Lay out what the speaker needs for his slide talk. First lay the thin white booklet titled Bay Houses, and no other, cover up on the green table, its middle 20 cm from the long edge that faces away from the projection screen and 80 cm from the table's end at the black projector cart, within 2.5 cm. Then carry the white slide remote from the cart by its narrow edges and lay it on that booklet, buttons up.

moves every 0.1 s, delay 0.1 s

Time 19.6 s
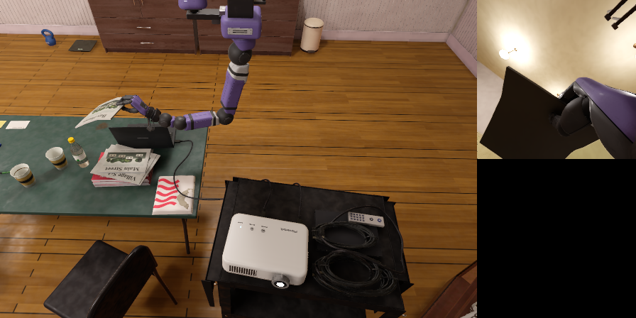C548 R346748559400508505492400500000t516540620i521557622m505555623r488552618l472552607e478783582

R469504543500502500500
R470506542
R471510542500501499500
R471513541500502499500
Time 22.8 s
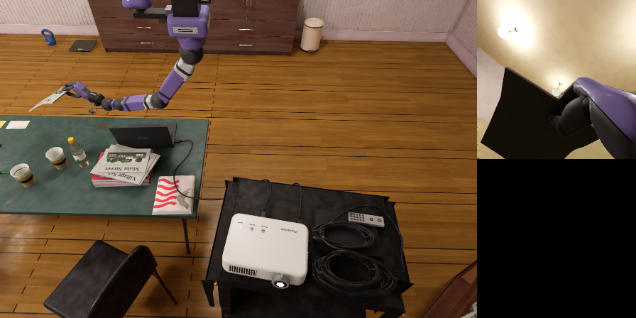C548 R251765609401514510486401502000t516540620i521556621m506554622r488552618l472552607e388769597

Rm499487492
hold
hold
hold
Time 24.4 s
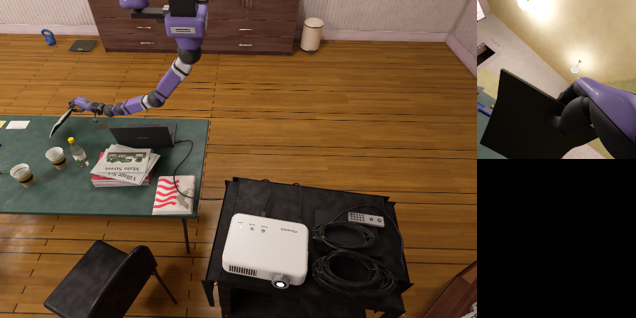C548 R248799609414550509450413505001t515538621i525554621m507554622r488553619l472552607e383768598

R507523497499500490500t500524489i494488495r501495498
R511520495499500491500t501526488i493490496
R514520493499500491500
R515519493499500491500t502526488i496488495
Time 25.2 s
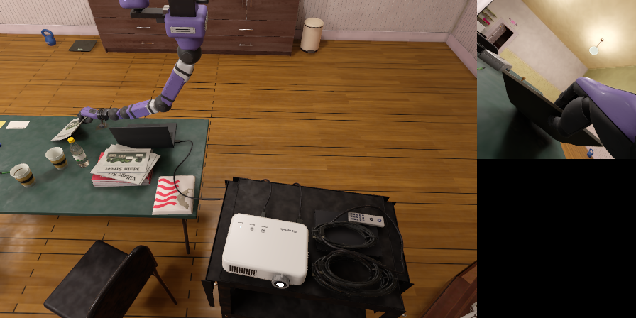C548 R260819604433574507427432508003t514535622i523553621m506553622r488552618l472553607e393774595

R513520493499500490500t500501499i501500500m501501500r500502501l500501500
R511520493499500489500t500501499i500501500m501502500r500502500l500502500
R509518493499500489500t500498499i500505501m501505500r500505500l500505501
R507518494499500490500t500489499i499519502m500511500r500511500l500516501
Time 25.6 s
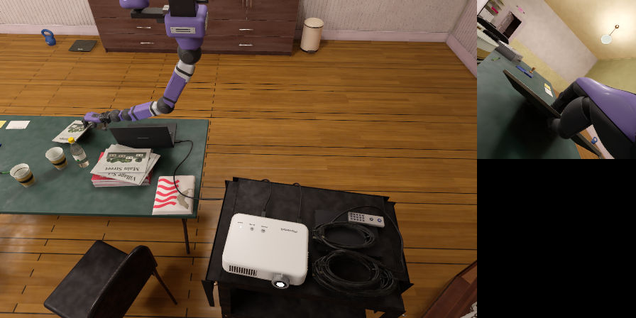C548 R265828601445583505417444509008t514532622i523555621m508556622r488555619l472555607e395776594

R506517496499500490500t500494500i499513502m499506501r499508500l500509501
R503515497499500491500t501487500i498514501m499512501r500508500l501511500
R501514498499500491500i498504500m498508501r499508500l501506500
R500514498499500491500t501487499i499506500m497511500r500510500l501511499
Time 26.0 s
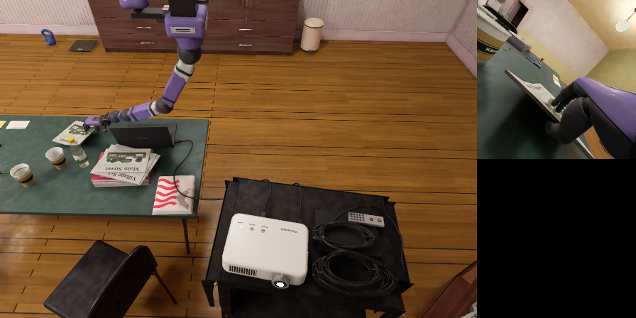C548 R267836599456590504411456510035t515520622i521572623m507568623r488566619l472569608e393774593

R500513498500500492500i500503500r500509500l500508499
R501512497500500492500t500490499i500506500m498508500r500509500l500509499
R503512497499500492500t500490499i500507500m499508500r500510500l500508498
R504509496499500492500
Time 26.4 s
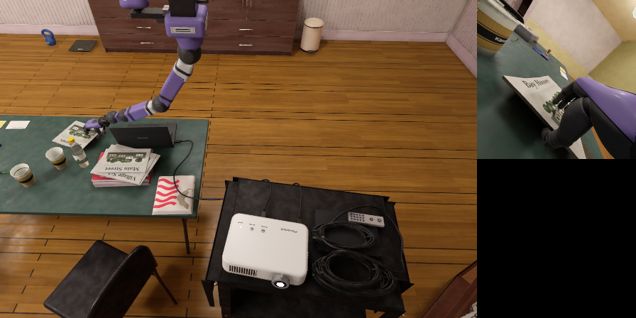C548 R268840599466594504407466510052t515509621i521576623m504576623r488576619l473578607e389772593

R506504496499500492500t500493500i500507500m500507500r500507500l500506498
R507496495499500493500t500500501i500504500
R508489495499500495500t500498502i500504500m500504500r500504500l500504499
R507481495500500496500t500507502i500498500m501500500
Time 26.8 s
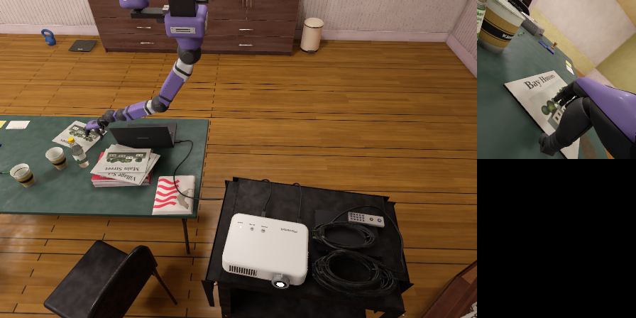C548 R271841597476597502404476510066t515502621i521584623m504584623r488584619l473585605e389772593

R506475497500500497500t500504501i500503500m500503500r500503500l500502499
R503472498t500505500m500502500
R502475499i500502500r500501500
R501481499
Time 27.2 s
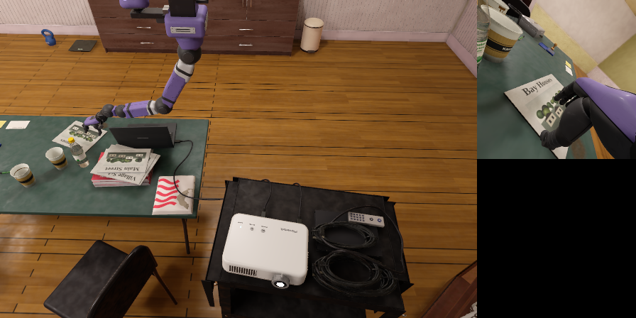C548 R273831595479598502403479510064t515507622i521587623m504586623r488587619l473587605e393775592

R500487500i499500500
R500494500i500501500l500501500
Rm500501500
hold
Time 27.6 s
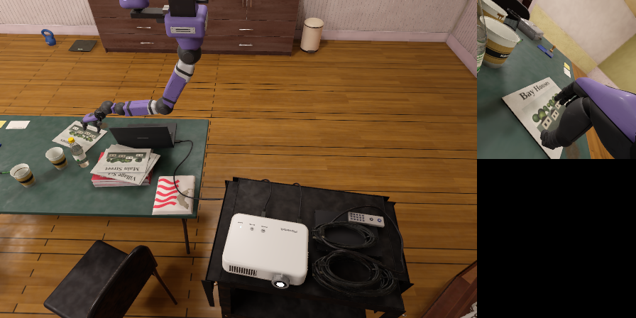C548 R273826595479598502403479510064t515508622i521587623m504587623r488587619l473588605e394775592

hold
R500500500i500501500
Rt500496500i501505499m500503500r500495500l500499500
Rt499490501i502511498m501509501r500476495l501485502
Rt500485500i502514497m502514501r501458481l505464496
Rt500486500i502512497m502515500r503454468l508451478
Rt500491499r505468469l508460466
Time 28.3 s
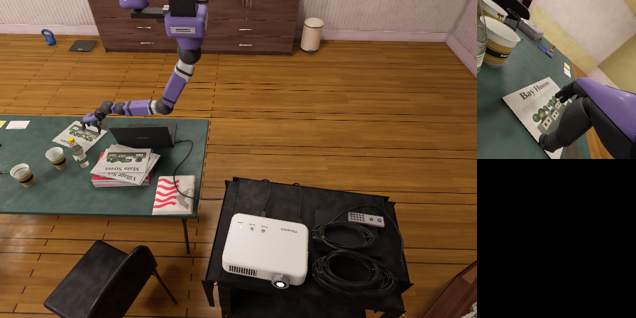C548 R273826595479598502403479510087t515496623i523599621m505598624r485555610l473564605e394775592

Rr504485476
Rl503494487
Rr500498493l502498494
R500498499
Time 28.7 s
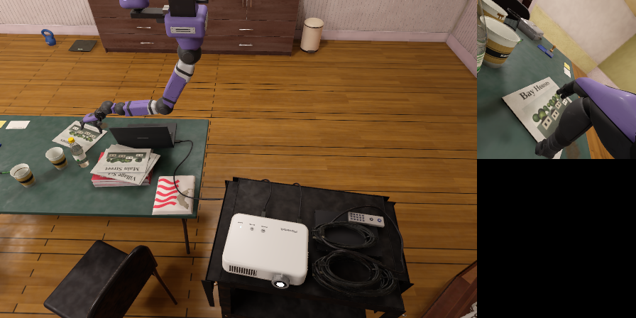C548 R273826595479598502403479510093t515490622i524603619m506605623r491533581l481533574e394775592

R499494496500499500500l501500498
R499488491t500503500i500499500m500499500r500499498l501500498
R498480486500498501500t500508502i500497501m500496501r500499497l501500498
R497472480500497502500t500502500i500499500m500499500r500500499l501500500
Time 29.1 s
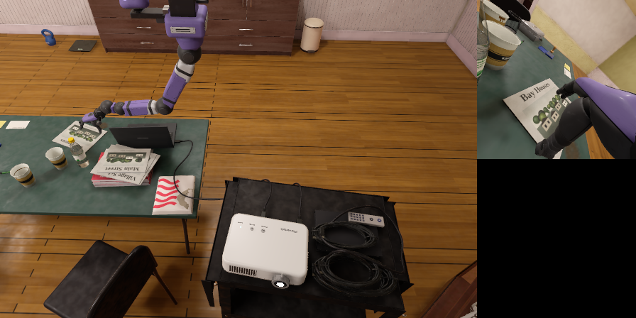C548 R273822593479598502403479509093t515491622i524603619m506605623r491531578l482532571e394775591

R496465476500497502500t500510502i500496502m500494501r500499498l501500499
R495460472500496502500t500500499i500499500m500499499r500500501l500500501
R495457470500496502500t500501499i500498500m500497499
R495456470500496502500t500499499i500497501m500497500
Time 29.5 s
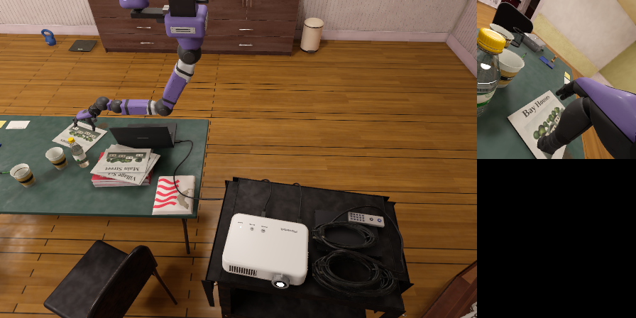C548 R271807582476597501403476504087t515498623i524600620m506600623r491531578l481532570e393774587

R495455468499496503500t500502499i500498501m500496500
R496455469499495503500t500504500i500495502m500495500
R496456469500495502500t500504500i500498501m500496500
R495456469500496502500t500504500i500496501m500495500
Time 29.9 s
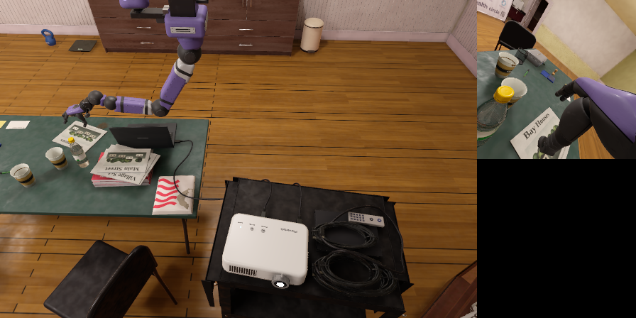C548 R270790570472596499404472499083t515499622i524597621m506597623r491531578l481532571e390772583

R495455469500496502500i500499500m500498500
R496456470500496502500t500511500i500494501m500494500r500499497l501500498
R495456470500496502500t500502500i500497501m500497500r500500499l501501500
R495456469500495502500t500503500i500496501m500495500
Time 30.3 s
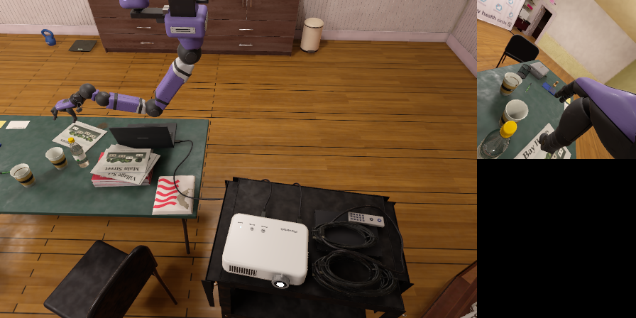C548 R268769556469595497405469492070t515506622i524592622m506591623r491531577l481532570e381765575

R495456469500495503500t500501500i500496501r500501501
R496457470500496503500i500494500m501495500
R496458470500496502500t500502500i500496500
R496462474500497502500t500503500i500497500m500496500
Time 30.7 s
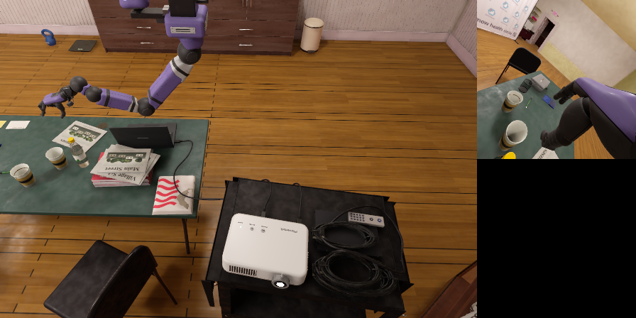C548 R266750542465594494407465486063t515508622i524586623m506586623r491532578l482533570e373755566

R497469479500497502500i500498500
R498477484t500503500i500497500m500498500
R498485490500499500500t500501500i500499500
R499491494500499500500t500508499i500495500m500494499r500499498l501499499
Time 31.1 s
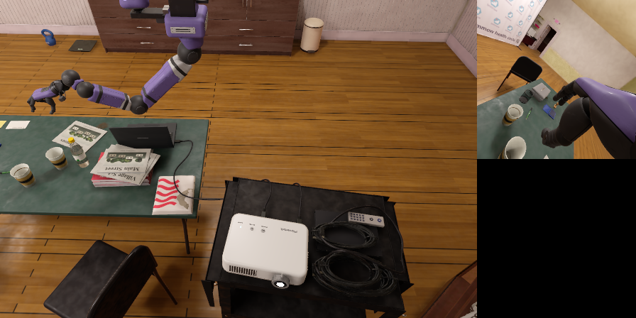C548 R264738534464593493409463483057t515511622i524583623m506583623r491532578l482533570e369748560

Rt500501500i500499500m500498500r500499500l501500500
R500499499t500507499i500495500m500496499r500499498l501500498
Rt500497500i500502500m500503500r500500501l500500501
Rl500500501
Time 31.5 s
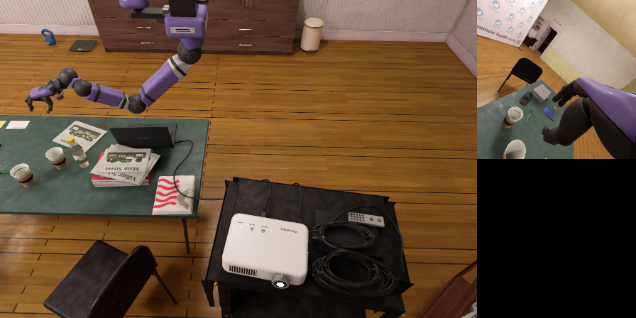C548 R264737533464593493409463482050t515515622i524580623m506580623r492531578l482532570e369747559

B499500502
B496500506
B493500513
B489500521
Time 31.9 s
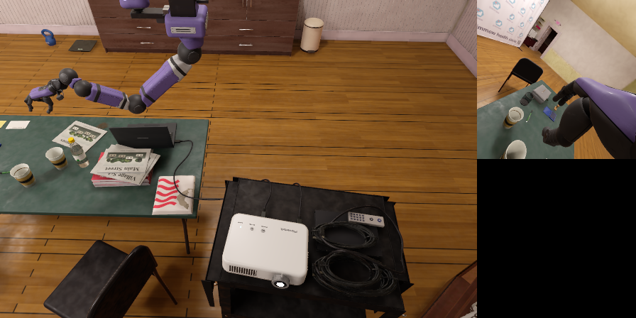C548 R266736531464593492409463481055t515513622i524582623m506582623r492531579l482532570e371747558

B485500528
B481501535
B478502541
B474502547
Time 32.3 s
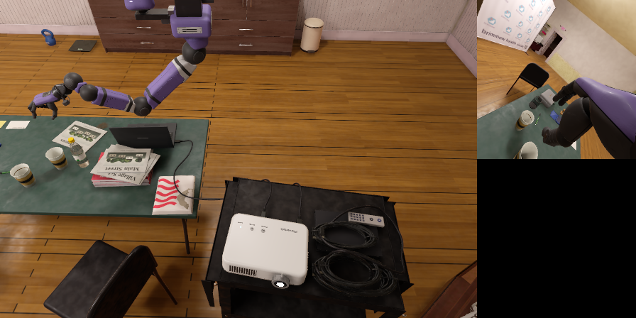C548 R276737518465593490411463474055t515513622i524582623m506583623r492531579l482532570e378747553

B469503553
B465505559
B462508564
B459510569
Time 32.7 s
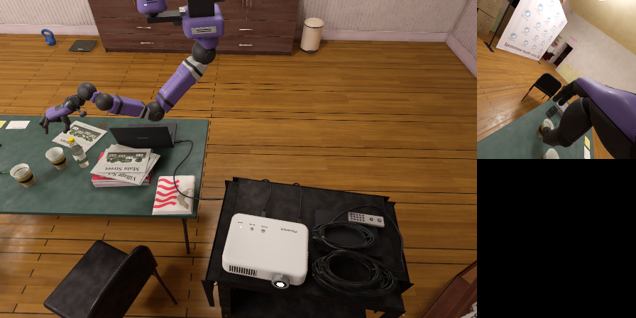C548 R307737489467593484417463459055t515513622i524582623m506583623r492531579l482532570e404747540

B456513573
B453517576
B451520579
B450524582
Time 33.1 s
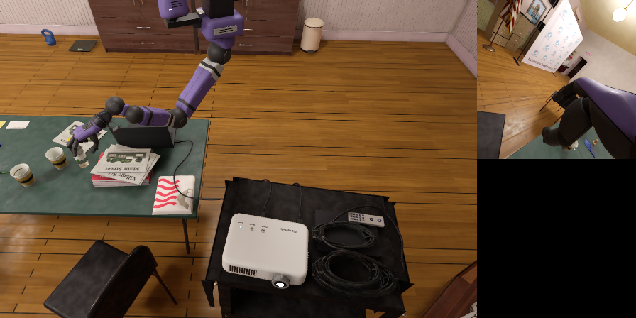C548 R352736458471593477428463442055t515513622i524582623m506583623r492531579l482532570e437747529

B450528584
B451532585
B453535586
R500500500 B455538586
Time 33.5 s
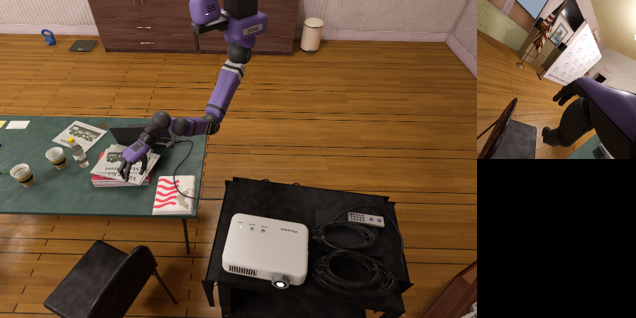C548 R405737433477593471442463427055t515513622i524582623m506583623r492531579l482532570e468747521

B457540586
B461542584
B465544582
B470544580
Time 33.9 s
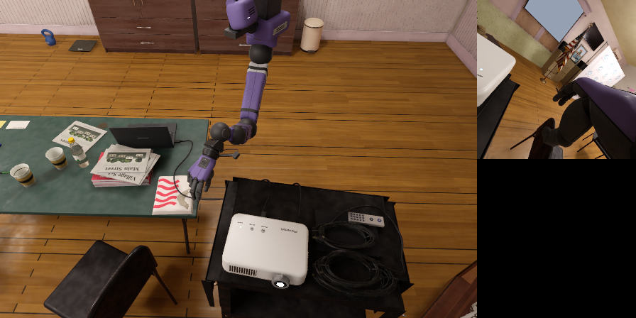C548 R481737412486593466465463414055t515513622i524582623m506583623r492531579l482532570e522747514

B474543578
B477541574
B481539569
B486536565
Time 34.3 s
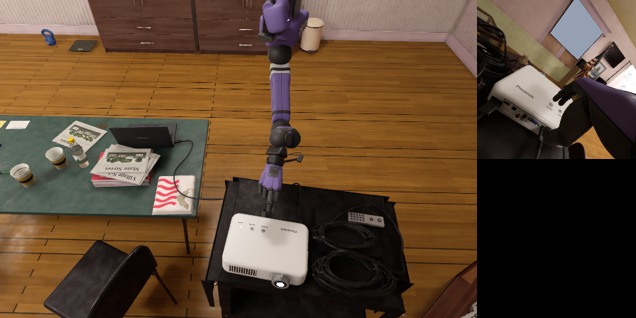C548 R537737406493593464483463409055t515513622i524582623m506583623r492531579l482532570e551747513

B489533560
B491530555
B493527549
B495523543
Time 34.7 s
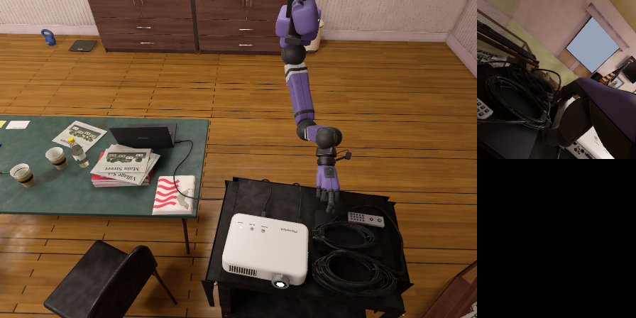C548 R590737407500593463501463407055t515513622i524582623m506583623r492531579l482532570e585747516

B497519536
B498515529
B499511522
B499508516
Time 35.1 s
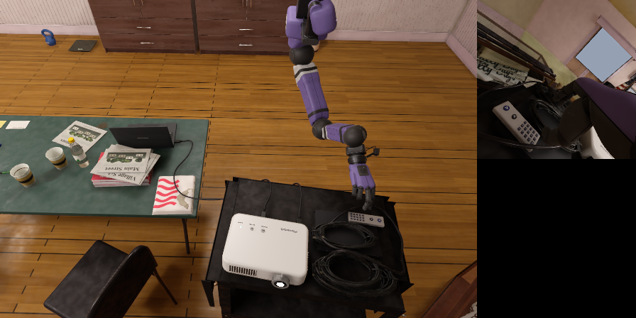C548 R616737411504593463511463408055t515513622i524582623m506583623r492531579l482532570e599747517

B499504509
hold
hold
hold
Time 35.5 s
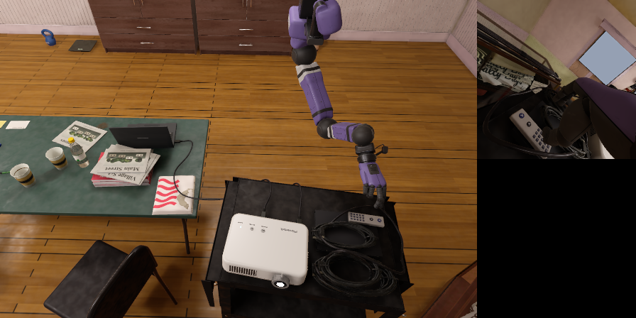C548 R622737412505593463513463408055t515513622i524582623m506583623r492531579l482532570e601747518

hold
hold
R500502499501501500500
R500504498503503500500
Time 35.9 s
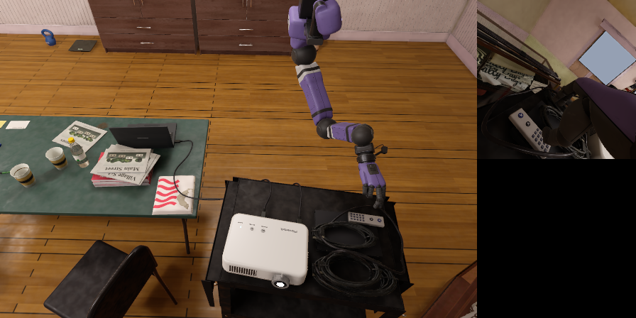C548 R621737412505593464512464408055t515513622i524582623m506583623r492531579l482532570e601747518

R500506496506505500500
R500509494509507500500
R500513492512509500500
R500515491514510500500
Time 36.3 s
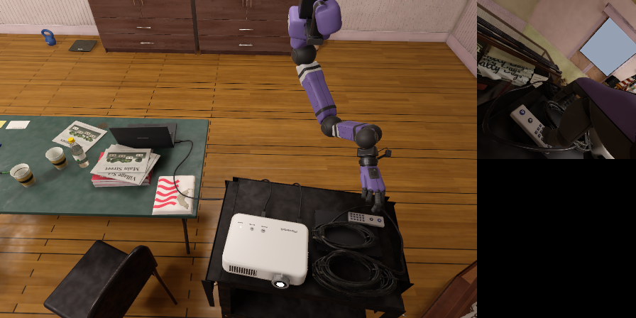C548 R621740410503596473505473404055t515513622i524582623m506583623r492531579l482532570e604741515

R500515491514511500500
R499516491513510500500
R499518493511509500500
R498519495509507500500
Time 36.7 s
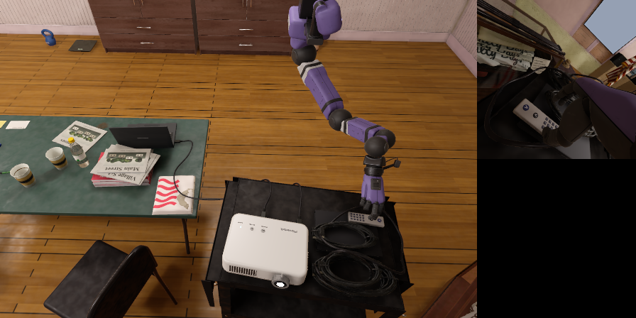C548 R621747407501600492490492401055t515513622i524582623m506583623r492531579l482532570e609726509

R500519497506504500500
R500517498503503500500
R500513499
R500508499
